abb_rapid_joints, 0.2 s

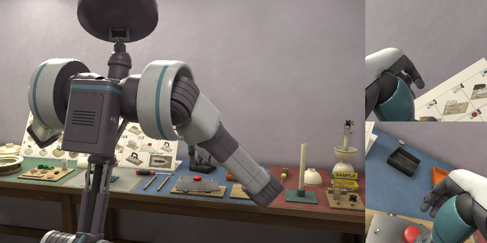R joints 54 31 -47 123 14 -103 63, 633 -85 139, 1 -1 -100, 98 -21 1, 46, tips 22 24 153, 34 91 155, 9 91 154. L joints 68 44 -32 106 26 -76 40, 845 301 342, 36 5 -93, -93 -10 -36, 39, tips 22 -17 145, 22 -99 147, 9 -54 92. Torso joints 506. Base. Camera -988 -625 677, 92 35 -20, 36 -93 0
T_ROB_R: MoveAbsJ [54.5,30.8,-47.2,122.6,14.5,-103.2,63.0], vmax, fine, tool0;
T_ROB_R: g_MoveTo 46.4;
T_ROB_R: Set_thumb [21.8,24.4,152.8];
T_ROB_R: Set_index [34.0,91.2,154.7];
T_ROB_R: Set_middle [9.2,91.1,154.1];
T_ROB_L: MoveAbsJ [67.8,43.6,-32.4,105.8,25.7,-76.2,40.2], vmax, fine, tool0;
T_ROB_L: g_MoveTo 38.8;
T_ROB_L: Set_thumb [21.9,-17.4,145.1];
T_ROB_L: Set_index [21.9,-99.1,146.6];
T_ROB_L: Set_middle [8.8,-54.0,92.5];
Set_torso [505.6];
Set_base [0.0,0.0,0.0];

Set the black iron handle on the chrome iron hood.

T_ROB_R: MoveAbsJ [54.5,30.8,-47.2,122.5,14.5,-103.2,63.0], vmax, fine, tool0;
T_ROB_R: g_MoveTo 46.1;
T_ROB_R: Set_thumb [21.7,24.8,152.8];
T_ROB_R: Set_index [34.0,91.4,154.1];
T_ROB_R: Set_middle [9.2,91.2,154.1];
T_ROB_L: g_MoveTo 39.3;
T_ROB_L: Set_thumb [22.3,-17.6,145.6];
T_ROB_L: Set_index [21.8,-100.1,147.1];
T_ROB_L: Set_middle [8.8,-54.2,92.4];
Set_base [-0.1,0.0,0.0];
